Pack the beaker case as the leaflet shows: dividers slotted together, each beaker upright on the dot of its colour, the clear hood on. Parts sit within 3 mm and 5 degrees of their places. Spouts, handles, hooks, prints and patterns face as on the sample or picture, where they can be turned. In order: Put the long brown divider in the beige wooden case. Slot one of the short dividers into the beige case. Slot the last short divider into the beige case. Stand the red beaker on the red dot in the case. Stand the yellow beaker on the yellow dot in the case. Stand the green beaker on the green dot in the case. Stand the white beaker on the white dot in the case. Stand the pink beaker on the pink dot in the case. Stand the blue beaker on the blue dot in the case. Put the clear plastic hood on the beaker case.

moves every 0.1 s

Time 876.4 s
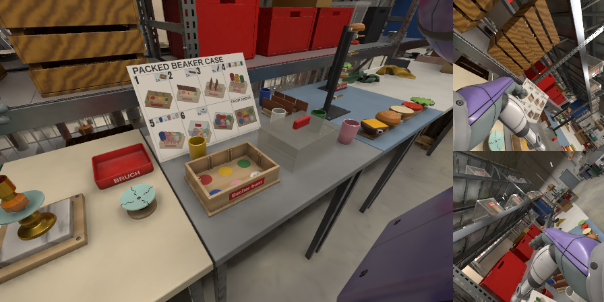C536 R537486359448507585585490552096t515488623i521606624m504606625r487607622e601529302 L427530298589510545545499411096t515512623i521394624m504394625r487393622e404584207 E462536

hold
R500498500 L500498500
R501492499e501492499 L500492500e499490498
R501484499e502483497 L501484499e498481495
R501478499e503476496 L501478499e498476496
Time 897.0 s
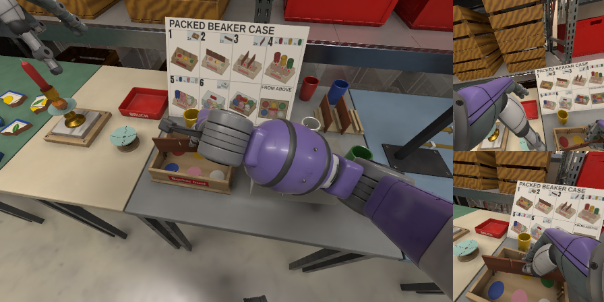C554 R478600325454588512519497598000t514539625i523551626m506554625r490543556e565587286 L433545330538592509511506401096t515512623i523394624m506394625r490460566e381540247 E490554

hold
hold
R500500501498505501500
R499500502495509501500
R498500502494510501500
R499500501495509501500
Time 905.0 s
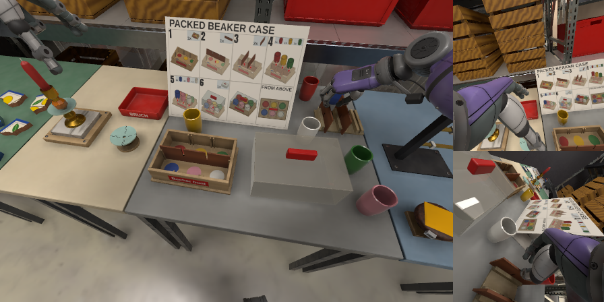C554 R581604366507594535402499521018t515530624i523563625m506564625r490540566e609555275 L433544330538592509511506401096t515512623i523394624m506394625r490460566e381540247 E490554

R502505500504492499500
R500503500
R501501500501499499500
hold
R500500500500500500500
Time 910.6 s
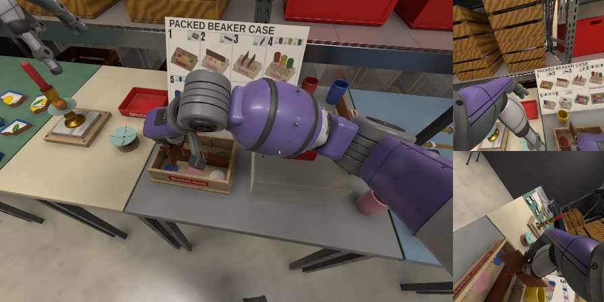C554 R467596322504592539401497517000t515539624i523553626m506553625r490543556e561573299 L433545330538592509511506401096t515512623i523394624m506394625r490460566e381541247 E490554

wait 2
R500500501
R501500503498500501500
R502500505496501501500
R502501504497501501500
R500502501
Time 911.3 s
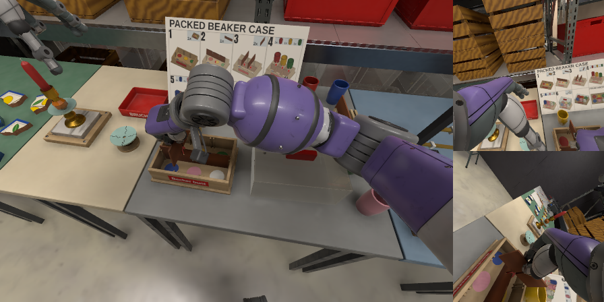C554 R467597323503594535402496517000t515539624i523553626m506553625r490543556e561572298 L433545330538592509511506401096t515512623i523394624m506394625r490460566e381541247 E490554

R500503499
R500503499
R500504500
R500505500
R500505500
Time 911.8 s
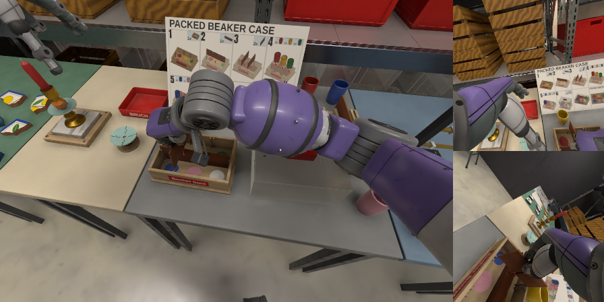C554 R467599323502594535402496517000t515539624i523553626m506553625r490543556e562573298 L433545330538592509511506401096t515512623i523394624m506394625r490460566e381541247 E490554

R500504500
R500504500
R500503500
R500503501
R500503501
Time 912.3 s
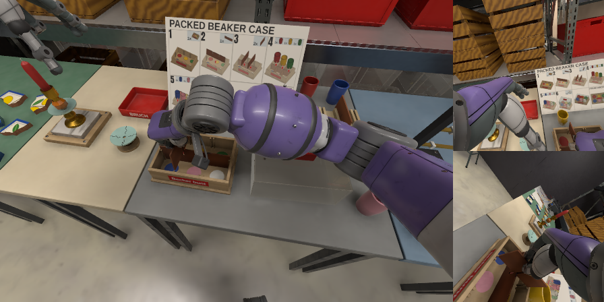C554 R467601323502594535402496517000t515539624i523553626m506553625r490543556e562574297 L433545330538592509511506401096t515512623i523394624m506394625r490460566e381541247 E490554

R501503501
R501503500501500500500
R500504499502500499500
R499504498503500499500
R499503498
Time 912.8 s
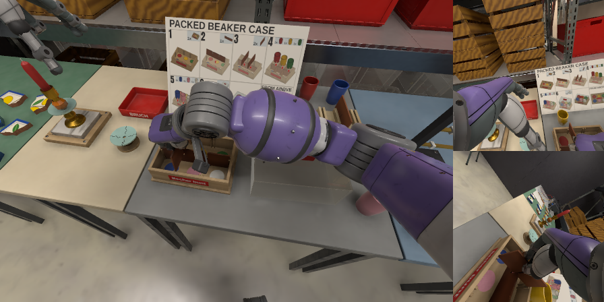C554 R467602323503593538402496517000t515539624i523553626m506553625r490543556e562575297 L433545330538592509511506401096t515512623i523394624m506394625r490460566e381541247 E490554

R500503498502500500500
R500502499502500500500
R500502499
R500503499501500500500
R500503499502500500500
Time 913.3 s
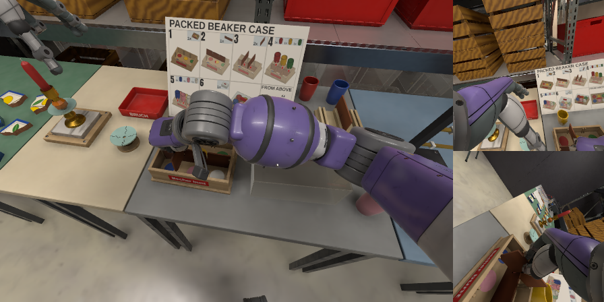C554 R467604322503591540402496517000t515539624i523553626m506553625r490543556e562577296 L433545330538592509511506401096t515512623i523394624m506394625r490460566e381541247 E490554

R500502499
hold
hold
R500504499500500499500t503519492i498488495
R501508498t503522491i497487494m499490495
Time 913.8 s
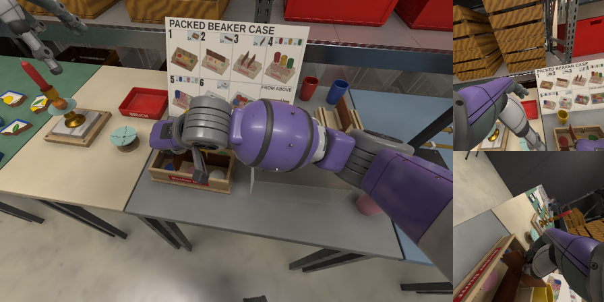C554 R467605322504591542402497517000t515539624i524552626m506553625r490543556e562577295 L433545330538592509511506401096t515512623i523394624m506394625r490460566e381541247 E490554

R501510498
R501510499t503522490
R498509501i497487494
R496509501
R497509501
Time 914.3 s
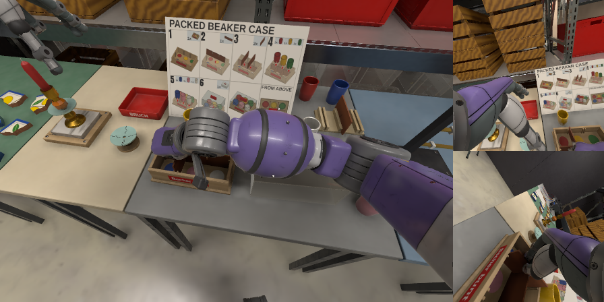C554 R467611322504591541402497517000t514539623i521552625m505553625r490543556e562579294 L433545330538592509511506401096t515512623i523394624m506394625r490460566e381541247 E490554

R499508500
R500508500
R502508500
R502507499
R501507499
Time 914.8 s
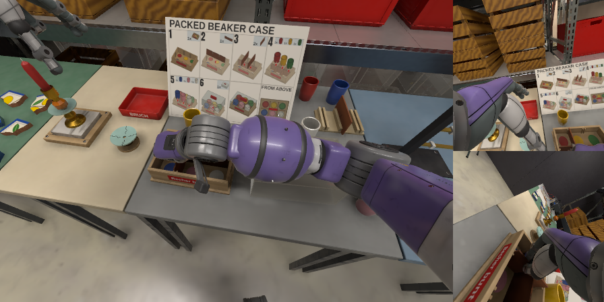C554 R467614322504591542402496517000t514539623i521552625m505553625r490543556e562581292 L433545330538592509511506401096t515512623i523394624m506394625r490460566e381541247 E490554

R501507500
hold
hold
R501502500
R501497500
R501494500
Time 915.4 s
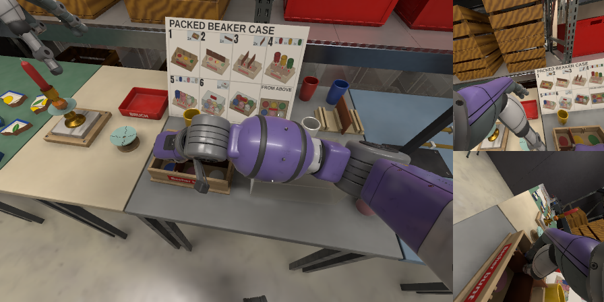C554 R467613322504591541402497517000t514539623i521553625m505553625r490543556e562581292 L433545330538592509511506401096t515512623i523394624m506394625r490460566e381541247 E490554

R500491500
R500494500
hold
hold
R501492500t503521492
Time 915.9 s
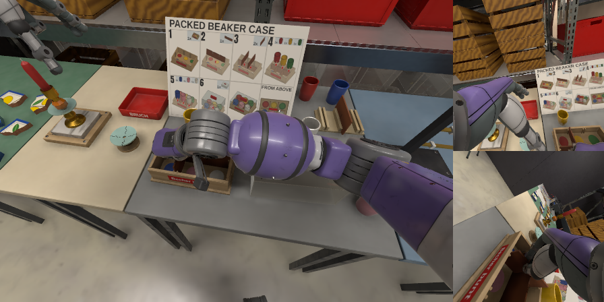C554 R467611322504591541402497517000t514539623i521552625m505553625r490543556e562580293 L433545330538592509511506401096t515512623i523394624m506394625r490460566e381540247 E490554

R501484500501500500500t503519493i500487495m500491496
R500482501
R500485500t502518493i499489495e499490507
R500490500t501518493i496490496m501492496e500492505
Ri496491496m501493496
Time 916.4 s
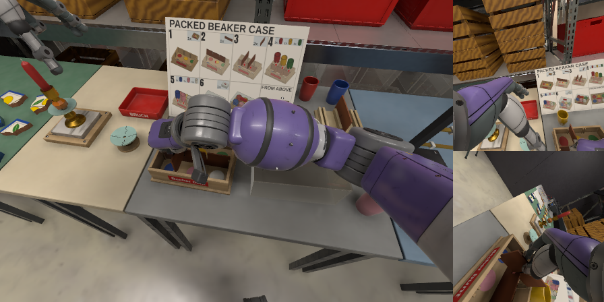C554 R467604322504590542402496517000t515539624i525552625m505552625r490543556e562576296 L433545330538592509511506401096t515512623i523394624m506394625r490460566e381541247 E490554

Rt501517493
hold
hold
R501495502497500500500
R502489504494500501500t501516494
R502484504495500501500
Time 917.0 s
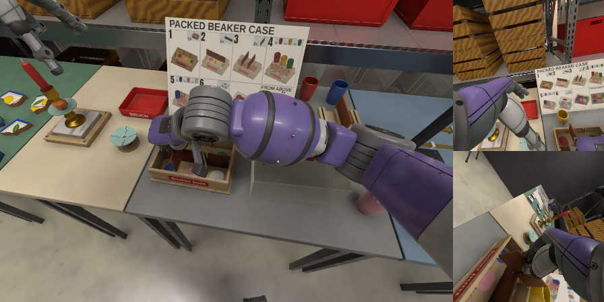C554 R468601323503592538402496517000t515539624i524552625m507553625r490543556e562575297 L433545330538592509511506401096t515512623i523394624m506394625r490460566e381541247 E490554

R501481501
R499479498502500499500
R499480497504500499500
R499489497504500499500
R499500498503500499500
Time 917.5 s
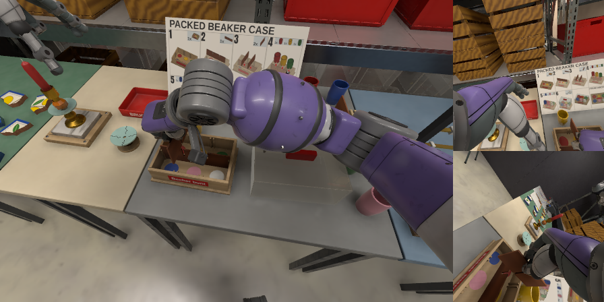C554 R468592322504591541402497517000t515539624i524552625m507553625r490543556e560571300 L433545330538592509511506401096t515512623i523394624m506394625r490460566e381541247 E490554

R500509499502500500500
R500513499
R500509500
R500503500
hold
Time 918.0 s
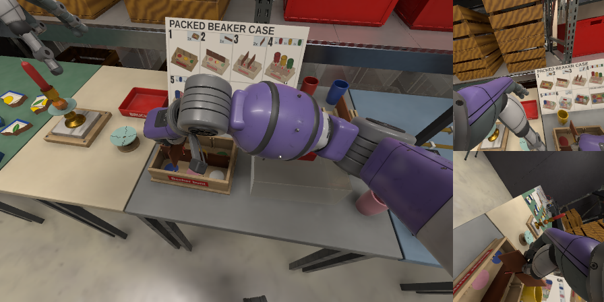C554 R467596322504591542402496517000t515539624i524552625m507553625r490543556e561573298 L433545330538592509511506401096t515512623i523394624m506394625r490460566e381541247 E490554

hold
hold
R500500502499500501500
R499500504496502502500
R500501505495502503500
R500502503497501502500
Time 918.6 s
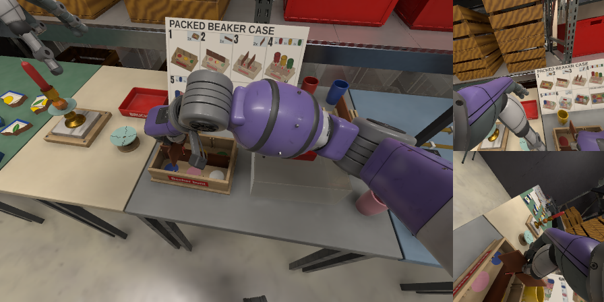C554 R467596323502593538402495519000t515539624i524552625m507553625r490543556e561573298 L433545330538592509511506401096t515512623i523394624m506394625r490460566e381541247 E490554

R500504501
R500505500
R500504500
R500504499
R500505499
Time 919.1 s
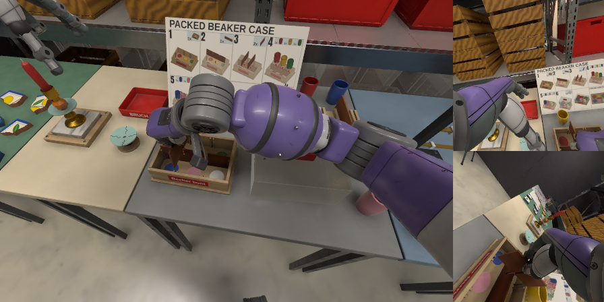C554 R467599323502593537402494520000t515539624i524552625m507553625r490543556e562574297 L433545330538592509511506401096t515512623i523394624m506394625r490460566e381541247 E490554

R500505499
R500504500
R500504500
R500503501
R500503501t502516494m499491495
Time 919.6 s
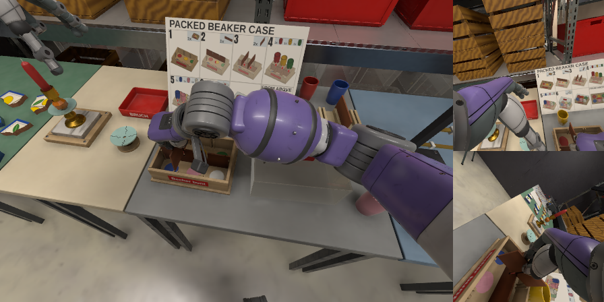C554 R467601323502593537402494520000t515539624i524552625m507553625r490543556e562576296 L433545330538592509511506401096t515512623i523394624m506394625r490460566e381541247 E490554

R500503501
R500503500
R500503500501500500500
R500503499503500499500
R500503498503500499500
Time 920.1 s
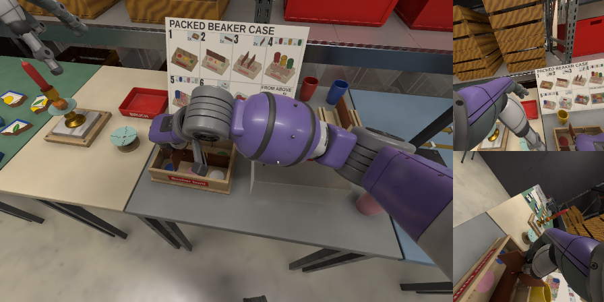C554 R467602323503592539402495519000t516539624i524552625m507553625r490543556e562576296 L433545330538592509511506401096t515512623i523394624m506394625r490460566e381541247 E490554

R499503497502500500500
R499503498502500500500
R500503499
R500503500501500500500
R500503500502500500500
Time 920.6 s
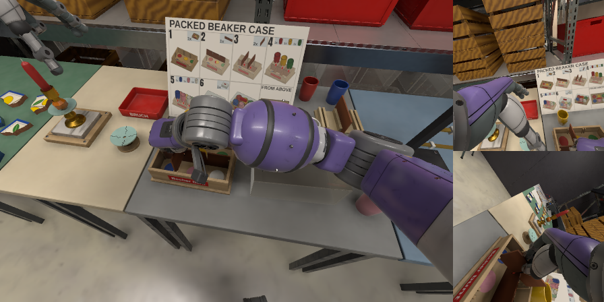C554 R467604322503591542402494519000t516539624i524552625m507553625r490543556e562578295 L433545330538592509511506401096t515512623i523394624m506394625r490460566e381541247 E490554

R500503499
hold
hold
hold
R499503500500500499500t502520493i497490496m498490495
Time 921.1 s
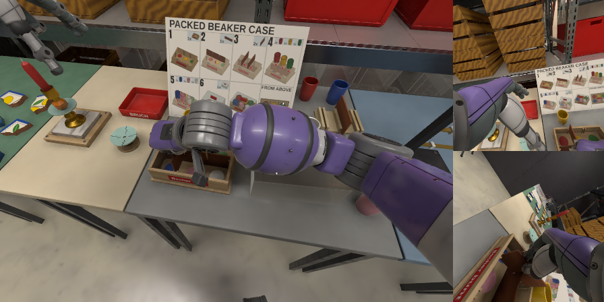C554 R467605322503590543402494519000t516539624i524552625m507553625r490543556e562578294 L433545330538592509511506401096t515512623i523394624m506394625r490460566e381541247 E490554

R498507500t503522491i497489495m498489494
R498509499500499499500i497488495
R499509499m498488493
R502509499t503522490
R504510499
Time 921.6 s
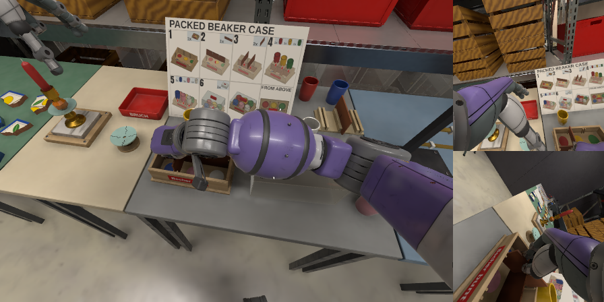C554 R467609322504590543402495518000t515539624i524552626m507553625r490543556e562580294 L433545330538592509511506401096t515512623i523394624m506394625r490460566e381541247 E490554

R503511500
R502512500
R501512500
R500512500
R500512500
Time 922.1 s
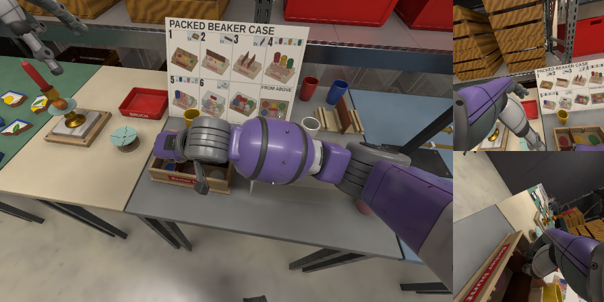C554 R467613322503590544402495518000t515539624i524552625m506552625r490543556e562581292 L433545330538592509511506401096t515512623i523394624m506394625r490460566e381541247 E490554

R500510500500500500500
Re501500500
Rm499490495
R501507500
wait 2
R501503500
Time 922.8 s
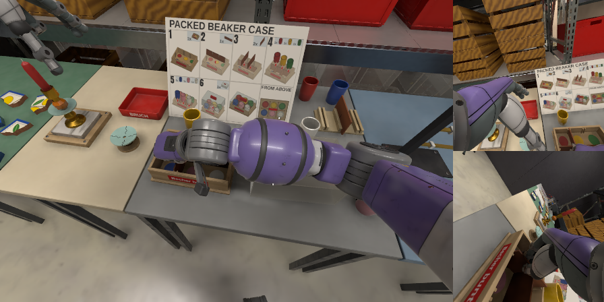C554 R467614322503590544402494518000t515539624i524552625m507552624r490543556e563581292 L433545330538592509511506401096t515512623i523394624m506394625r490460566e381541247 E490554

R501498500
R501494500
R501491500
hold
R500498500
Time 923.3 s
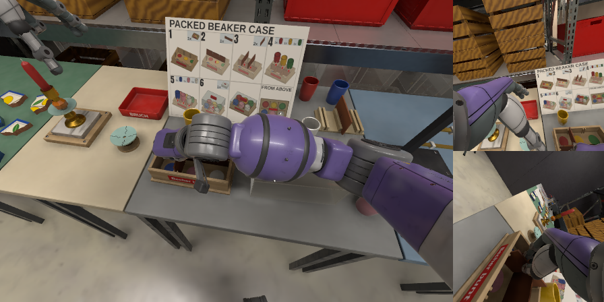C554 R467611322503590544402495518000t515539624i524552626m507553625r490543556e563580293 L433545330538592509511506401096t515512623i523394624m506394625r490460566e381541247 E490554

hold
hold
R500503500
R500507500
R500508500500501500500t504522491m498489494
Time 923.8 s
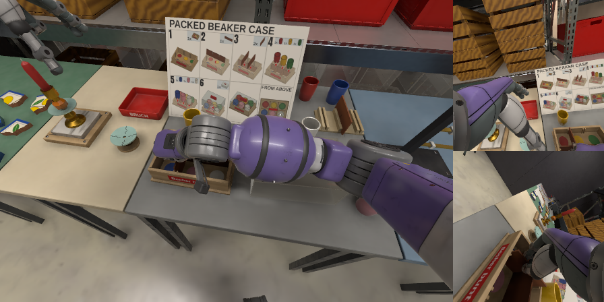C554 R467612322503590544402495518000t515539624i524552625m507553625r490543556e563581292 L433545330538592509511506401096t515512623i523394624m506394625r490460566e381541247 E490554

R500506500t503517493i497491496m499491495
Rt501506498i499497499m500497499
Rt500499500i500501500m501500500
Rt500499500i500502500m500501500
Rt500499500i500502500m500502500
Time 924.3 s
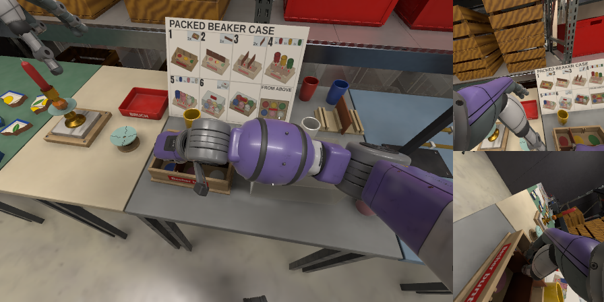C554 R467614322504590544402495519002t515537624i524553626m507554625r490543556e563581292 L433545330538592509511506401096t515512623i523394624m506394625r490460566e381541247 E490554

Rt501498500i500502500m500503500
Rt501495500i500506500m500507500r500499501
Rt500495500i500506500r500499505
Rt500498500r500498506
Rr500498506
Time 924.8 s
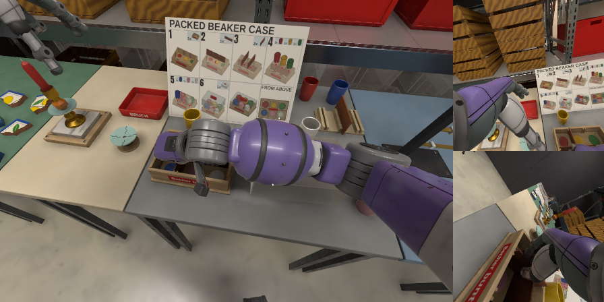C554 R467614322504590544402495519014t515532624i524560626m507561625r490541561e563581292 L433545330538592509511506401096t515512623i523394624m506394625r490460566e381541247 E490554

Rm499500500r500499505
R500498500
R500496500
Rr500500501
hold
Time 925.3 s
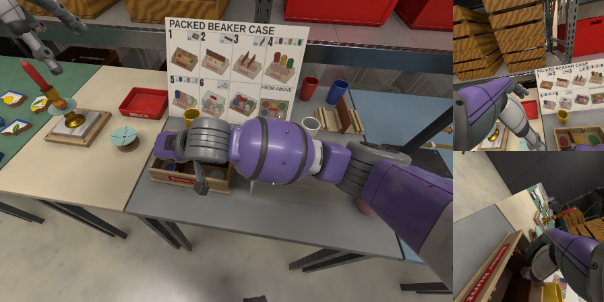C554 R467613322504590544402495519013t516532624i524561626m506561625r490540566e563581292 L433545330538592509511506401096t515512623i523394624m506394625r490460566e381541247 E490554

hold
R499500500e498507495
Re493520484
Re489529475
R500500499e485531470
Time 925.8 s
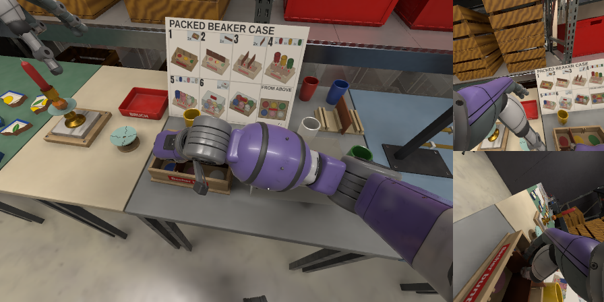C554 R467613322504590543402495519013t516532624i524561626m506561625r490540566e560588286 L433545330538592509511506401096t515512623i523394624m506394625r490460566e381541247 E490554

Re482530469
Re478528467
Re476524467
Re472521465
Re474516469
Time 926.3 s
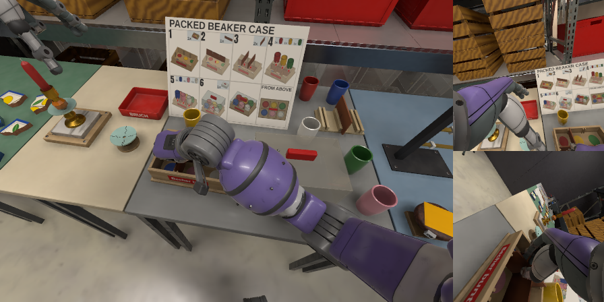C554 R467613322504590543402495519013t516532624i524561626m506561625r490540566e548602268 L433545330538592509511506401096t515512623i523394624m506394625r490460566e381540247 E490554

hold
Re495502494
hold
hold
hold
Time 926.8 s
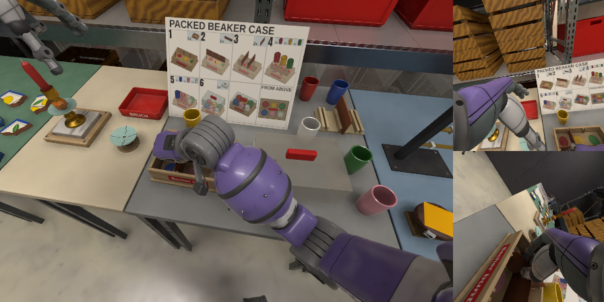C554 R467613322504590543402495519013t516532624i524561626m506561625r490540566e543604263 L433545330538592509511506401096t515512623i523394624m506394625r490460566e381541247 E490554

R500490500e503496510
R500481501t499498501i500503500m500502500e505491519
R499483502500502499500e501491518
R498489504500506499500e496493514
R497489509501511498500e491491516
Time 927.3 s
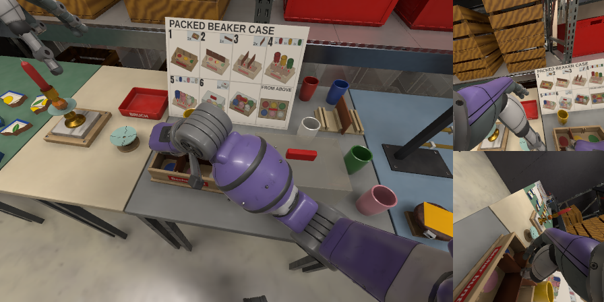C554 R467606323507590543403496523018t515530625i524563626m506563625r490540566e544601271 L433545330538592509511506401096t515512623i523394624m506394625r490460566e381541247 E490554

R497487513502514496500e488487520
R498483517502517495500e488481527
R501480521502518496500e489475532
R505477524502518496500e491471533
R509473527502518495500e488470529
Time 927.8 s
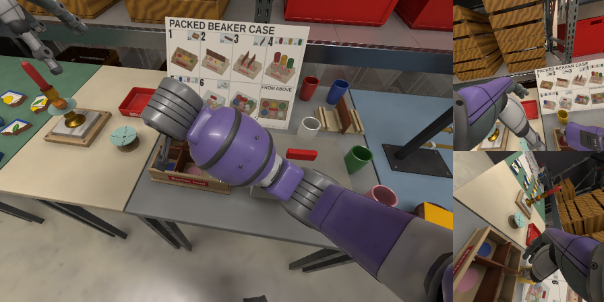C554 R468596333527587541415502552018t515530625i524563626m506563625r490540566e538590285 L433545330538592509511506401096t515512623i523394624m506394625r490460566e381541247 E490554

R513468530501518495500e489467528
R517466532500517496500e497460532
R522465533500515496500e507454534
R527464534500514496500e513451531
R529466532500511497500e518453526
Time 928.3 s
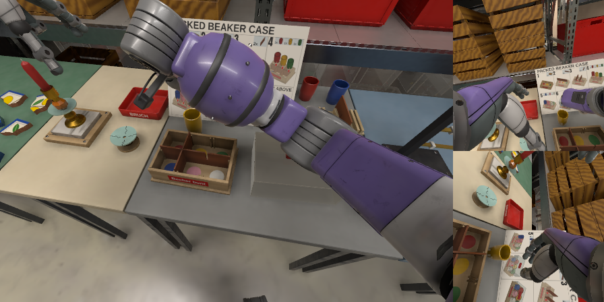C554 R477580348544584532433507574018t515530625i524563626m506563625r490540566e538568302 L433545330538592509511506401096t515512623i523394624m506394625r490460566e381541247 E490554

R531466531500509498500e523453521
R535469530499507499500e525461514
R537470528499505500500e523472508
R540473526
R542474525499501500500
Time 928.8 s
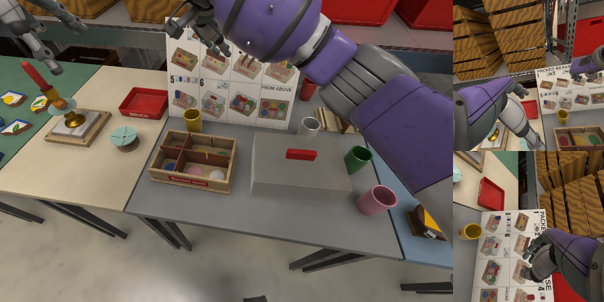C554 R499561365550583524444510583018t515530625i524563626m506563625r490540566e551549309 L433545330538592509511506401096t515512623i523394624m506394625r490460566e381541247 E490554

R544478522499499501500
R548480521499498502500
R551484518499496502500
R551489515498493503500
R554493512498491503500
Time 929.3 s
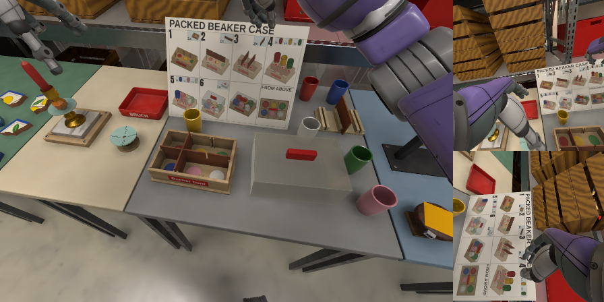C554 R524551376546585525439510579018t515530625i524563626m506563625r490540566e568545307 L433545330538592509511506401096t515512623i523394624m506394625r490460566e381541247 E490554

R555498509498490504500
R555503505498489504500
R555509502497487504500
R554514499497486505500
R552518497497486505500
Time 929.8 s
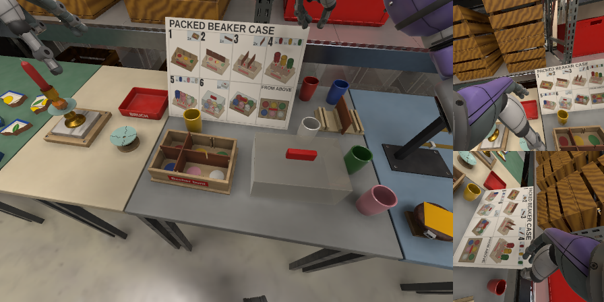C554 R553554378532590530422508562018t515530625i524563626m506563625r490540566e588548298 L433545330538592509511506401096t515512623i523394624m506394625r490460566e381541247 E490554

R551524494496485505500
R547528491496485504500
R544532490496485504500
R541535488496486504500
R537538487496486503500
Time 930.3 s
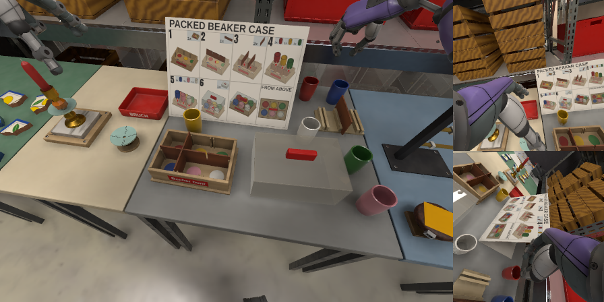C554 R578570373516594530408504538018t515530625i524563626m506563625r490540566e600552287 L433545330538592509511506401096t515512623i523394624m506394625r490460566e381541247 E490554

R535541486496487503500
R531544486496488503500
R526546487496489502500
R520546489497491501500
R500500500500500500500
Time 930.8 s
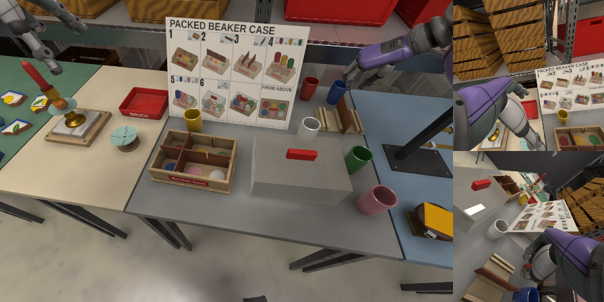C554 R591589368506596527402501520018t515530625i524563626m506563625r490540566e603556283 L433545330538592509511506401096t515512623i523394624m506394625r490460566e381541247 E490554

hold
hold
hold
hold
R500498500i500499500
R500489500t500495500i500505500m500505500
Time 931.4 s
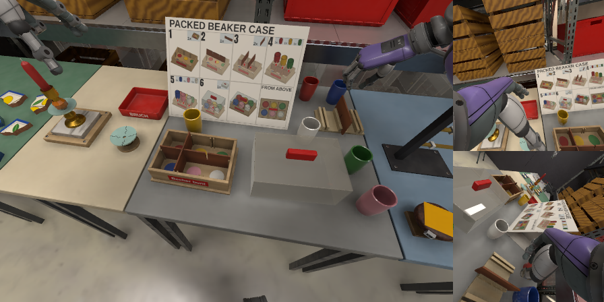C554 R591588367507596527402501520018t515530625i524563626m506563625r490540566e602556283 L433545330538592509511506401096t515512623i523394624m506394625r490460566e381541247 E490554

R500478500t500490500i500510500m500511500
R501464501t500485500i500515500m500515500
R500455500t500483499i500517500m500517500
R499449500501501500500t500487499i500513500m500512500 L500500500
R495448500502503499500
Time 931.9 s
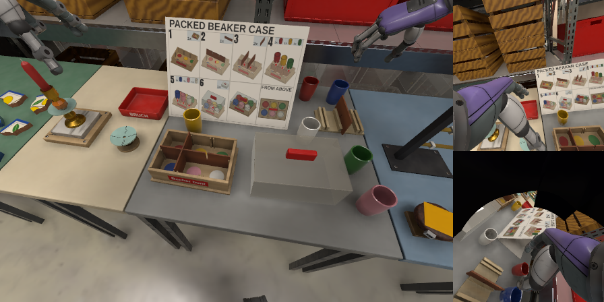C554 R591566367507596528402501521060t515510624i524585626m506584625r490540566e602548286 L433545330538592509511506401096t515512623i523394624m506394625r490460566e381541247 E490554

R484453499503506498500
R470459498504509497500
R458469497505509497500
R451477497505508497500
R449485497504508498500
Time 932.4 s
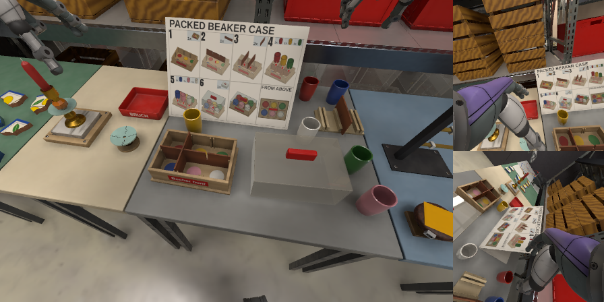C554 R572548366517593533407505536063t515508624i524586626m506585625r490540566e601545288 L433545330538592509511506401096t515512623i523394624m506394625r490460566e381541247 E490554

R446488497504508498500e490501509
R445491496504507498500
R446493496504506498500
R447495497503506498500
R446497497503506498500
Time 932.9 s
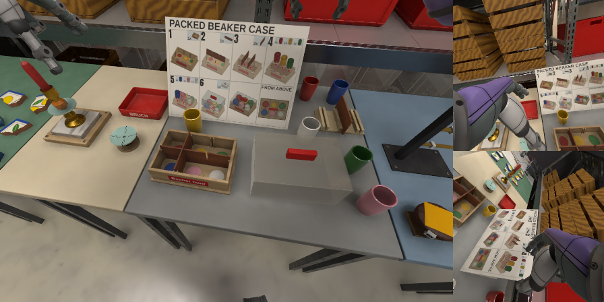C554 R542543365526589537413506548063t515508624i524586626m506585625r490540566e591545296 L433544330538592509511506401096t515512623i523394624m506394625r490460566e381540247 E490554

R446499497503506498500
R447501497503507497500
R449505497503507497500
R456509498504507497500
R470513498503505498500
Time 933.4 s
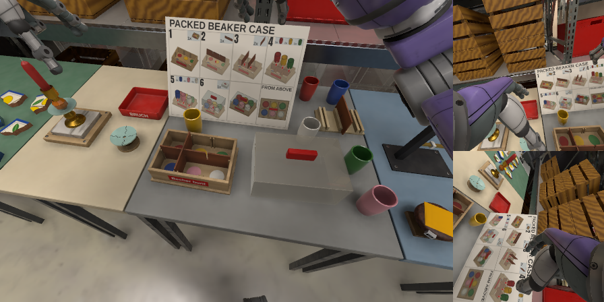C554 R516546363536585538420507560063t515508624i524586626m506585625r490540566e574545305 L433544330538592509511506401096t515512623i523394624m506394625r490460566e381540247 E490554

R483514499502504499500
R495510500501502499500
R499504500
hold
hold
B502498496
